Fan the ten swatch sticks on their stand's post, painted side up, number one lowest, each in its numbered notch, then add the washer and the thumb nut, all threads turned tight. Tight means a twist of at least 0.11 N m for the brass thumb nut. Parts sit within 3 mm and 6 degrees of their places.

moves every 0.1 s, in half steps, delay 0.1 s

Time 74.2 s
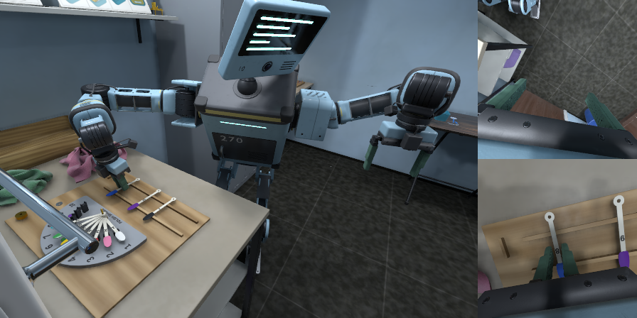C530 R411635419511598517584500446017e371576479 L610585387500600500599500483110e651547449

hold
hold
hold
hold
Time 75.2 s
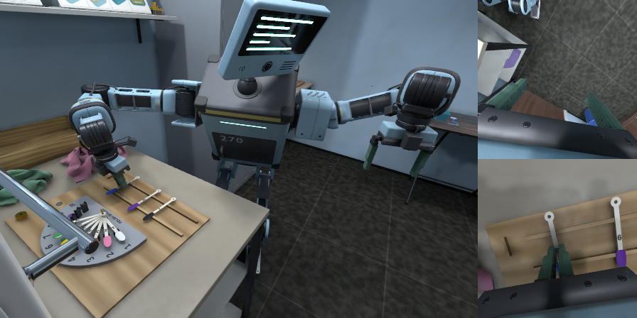C530 R410632419511598517584500446007e371575479 L610585387500600500599500483110e651547449

R489448453500524500500
R480462422502540499500e515476450
R474480399502554499500e519476436
R469492384500560500500e524484429
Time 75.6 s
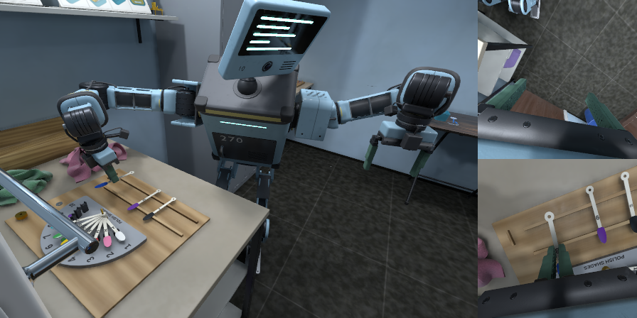C530 R408621409514598516573500432007e372572473 L610585387500600500599500483110e651547449

R469502382498562501500e528492423
R471508392499558502500e530496429
R476514409499548502500e530498437
R485512440498532501500
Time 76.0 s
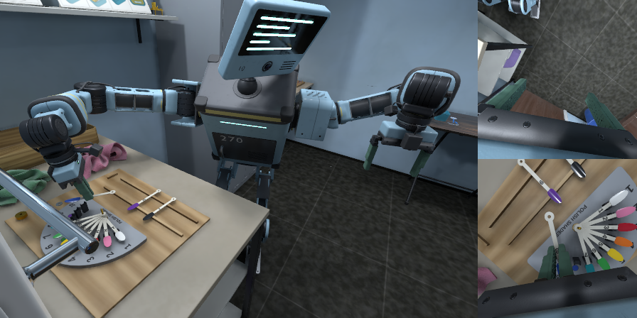C530 R402621385520598509537501407007e378569457 L610585387500600500599500483110e651547449

R491508469498516501500
R495504489
R499502496500502500500
hold
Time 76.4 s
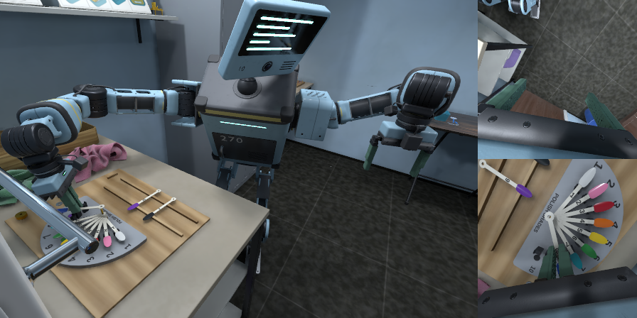C530 R399623376521598505522501403007e381569451 L610585387500600500599500483110e651547449

hold
hold
R499502502500502500500
R499504502
R500506500
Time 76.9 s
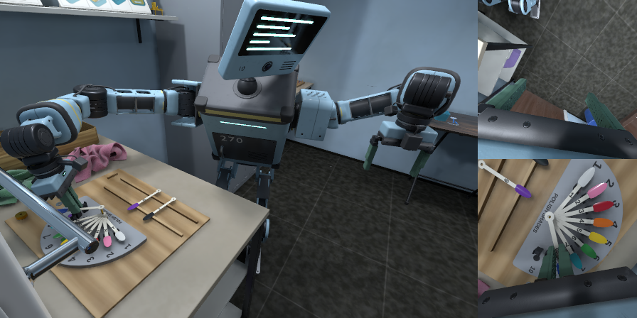C530 R399623376521598505521501402007e381569451 L610585387500600500599500483110e651547449

R500506500
R500508500
R500510500
R500512500
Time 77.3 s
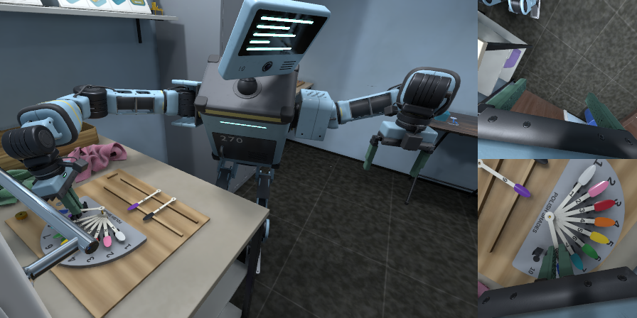C530 R399624376521598505521501402007e381570451 L610585387500600500599500483110e651547449

R500512500
R500512500
R500512500
R500512500
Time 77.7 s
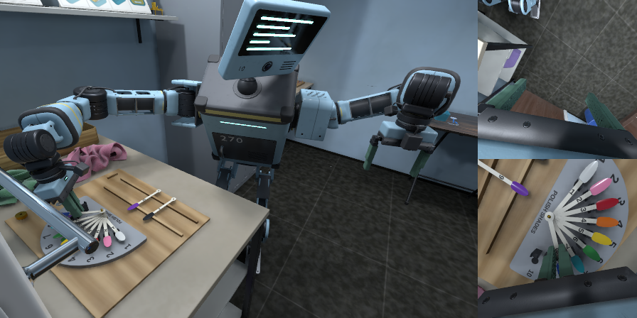C530 R399627376521598505521501402007e381571451 L610585387500600500599500483110e651547449

hold
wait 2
R498502501
R498498501
hold
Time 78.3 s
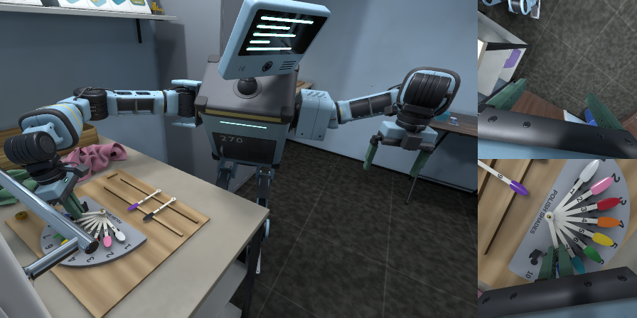C530 R400628376522597505521500402007e381571451 L610585387500600500599500483110e651547449

hold
R498502499
R498504499
R500506500
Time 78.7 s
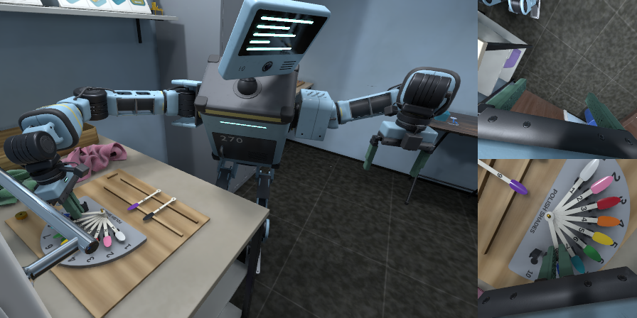C530 R399628376521598505521501402007e381571451 L610585387500600500599500483110e651547449

R500508500
hold
hold
hold
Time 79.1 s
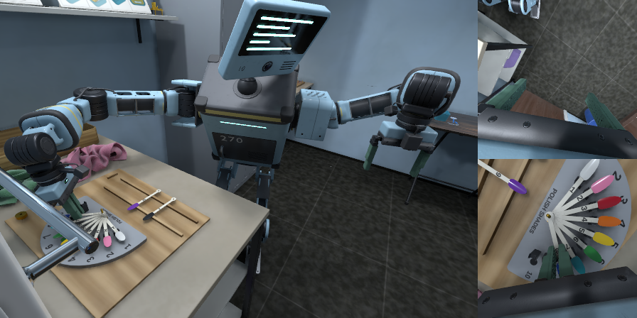C530 R399628376521598505521501402007e381572451 L610585387500600500599500483110e651547449

R498502501500500500510
R498502501500500500506
R500502500
hold
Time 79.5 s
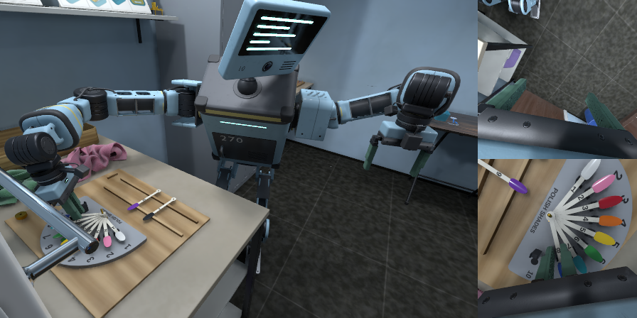C530 R399628376521598505521500402013e381572451 L610585387500600500599500483110e651547449

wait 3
R499500498
R499496498
R499490498
R502478499
R505470503500498500500
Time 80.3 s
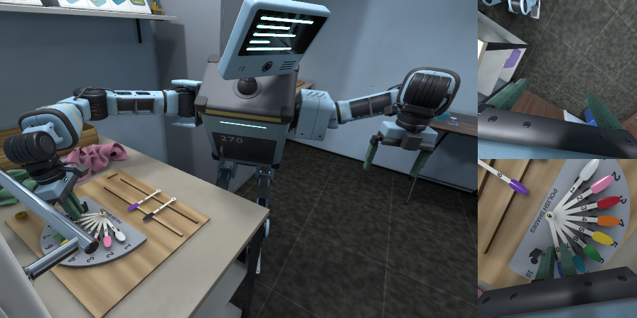C530 R399627376521598505521501402013e381572451 L610585387500600500599500483110e651547449

R516472514500490500500
R532480526500478500509
R555490547500462500500e489490520
R576496562500448500500e488492522
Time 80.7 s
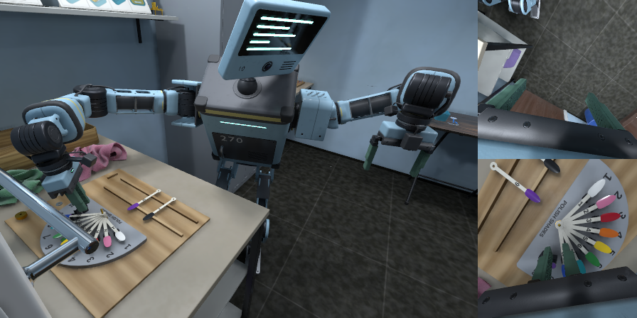C530 R404622380520598507532500405022e380570452 L610585387500600500599500483110e651547449

R589500571500442500500e495494518
R592504574500440500500
R587514571502442499500
R579524565502448499500
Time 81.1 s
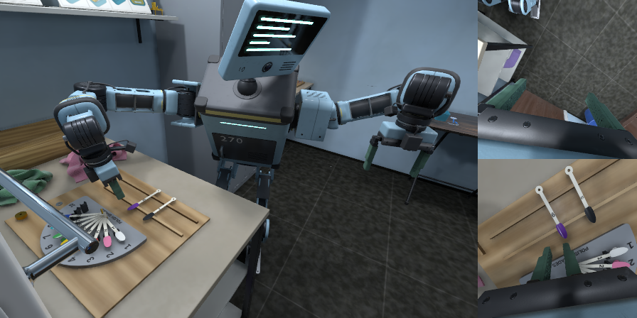C530 R423622395515598514569500428022e379568456 L610585387500600501599500483110e651547449

R557534546502462499500
R532534526501478498500
R514526513501490498500
R505514503
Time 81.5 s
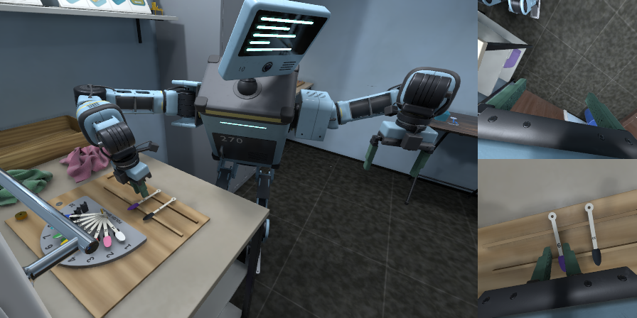C530 R433629404511598518584500446022e379571455 L610585387500600500599500483110e651547449

R500506500
R500502500500500500500
hold
hold
R500504500
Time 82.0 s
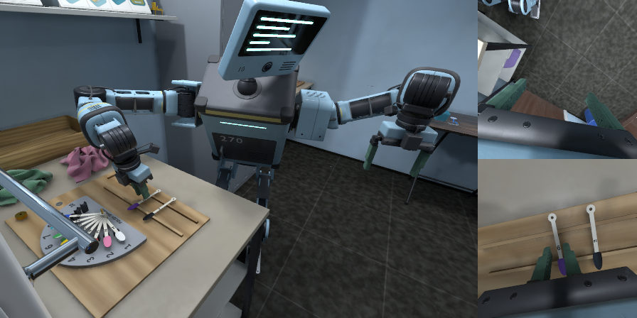C530 R434630404511598518585500447022e379572455 L610585387500600500599500483110e651547449

R501508498
R501518498500502500500
R502522499498502501495
R500520500
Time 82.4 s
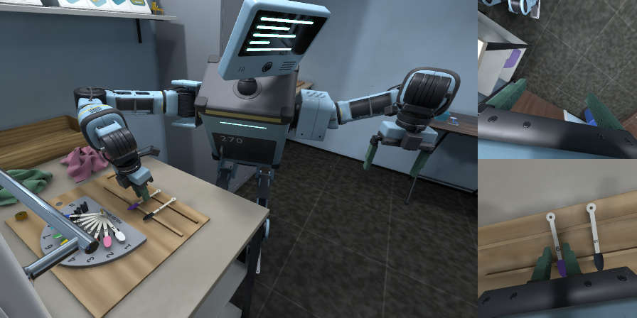C530 R434633404511598518584500446022e379572455 L610585387500600500599500483110e651547449

R500512500
R500506500
hold
hold
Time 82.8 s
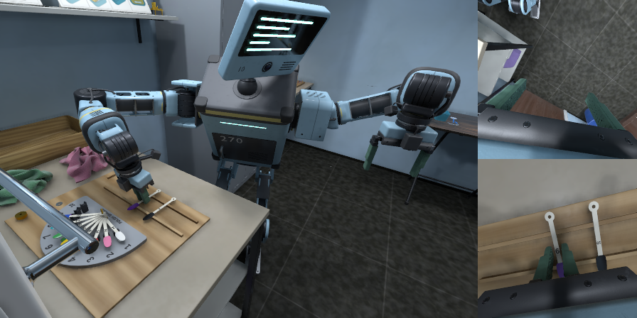C530 R434635404511598517584500446017e379574455 L610585387500600500599500483110e651547449

R500500500500500500483
hold
hold
hold
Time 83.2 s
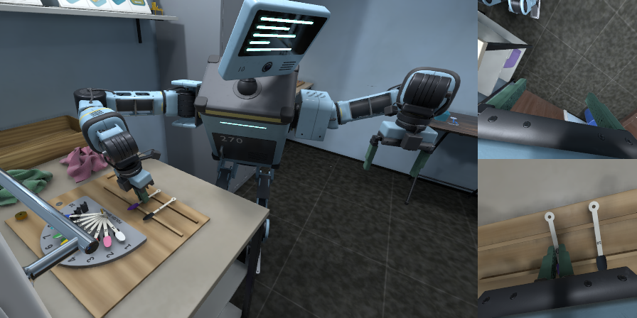C530 R434635404511598517584500446007e379574455 L610585387500600500599500483110e651547449

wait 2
R500494500e503490497
R500488500
R499472498
R495458497500504500500
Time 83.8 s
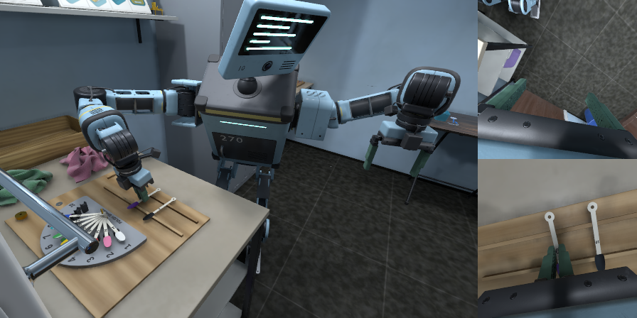C530 R434633404511598517584500446007e379572455 L610585387500600500599500483110e651547449

R482446488500516500500
R466446476502532499500
R440460459502556499500
R418478444500574500500e493494519
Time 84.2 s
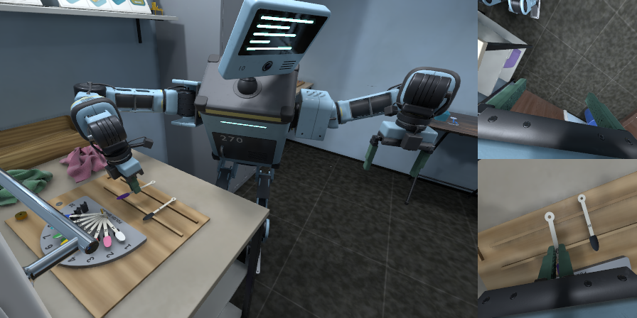C530 R429622400514598516574500432007e378569456 L610585387500600500599500483110e651547449

R403492436500586500500e493496519
R403500436501588502500e496498509
R411508442501580502500
R426512450499566502500
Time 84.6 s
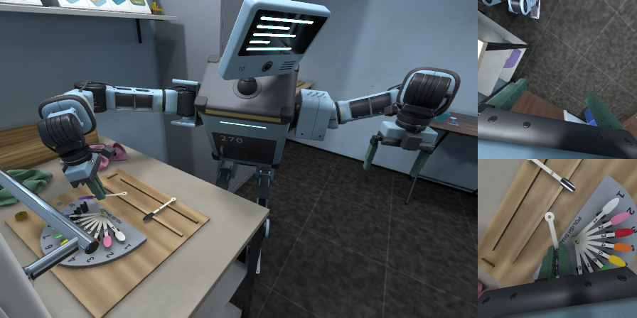C530 R408620387521598505520501402007e377568459 L610585387500600500599500483110e651547449

R451512466498544501500
R476506482498524501500
R492502492
R498502499
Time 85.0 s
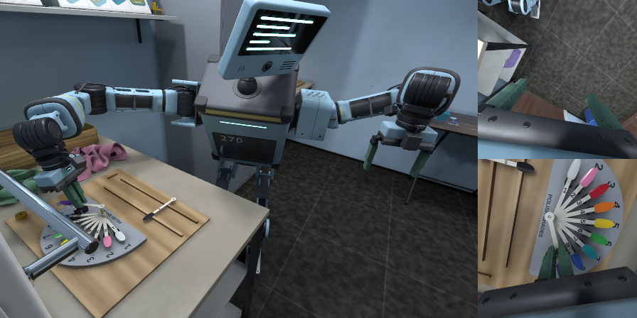C530 R399622381521598499491500400007e377570459 L610585387500600500599500483110e651547449

R500502500500500500500
hold
hold
R502502499
R502504499
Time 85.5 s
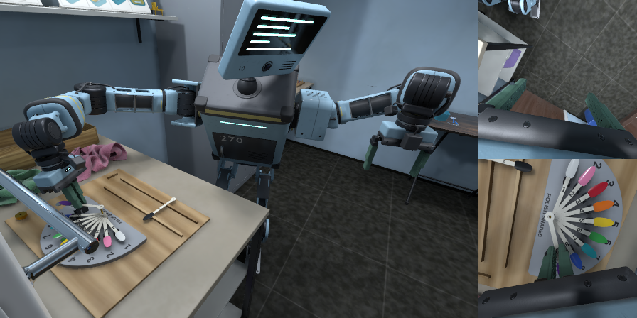C530 R399622381521598498491500400007e377570458 L610585387500600500599500483110e651547449

R499504498
R499506498
R500506500
R501508502
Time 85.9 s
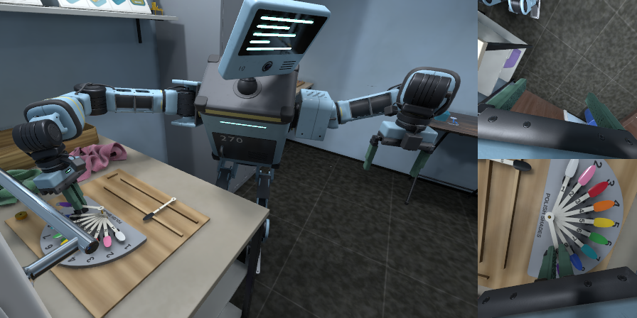C530 R399624380521598498491500400007e378570458 L610585387500600500599500483110e651547449

R500508500
R500510500
R500510500
R498510501
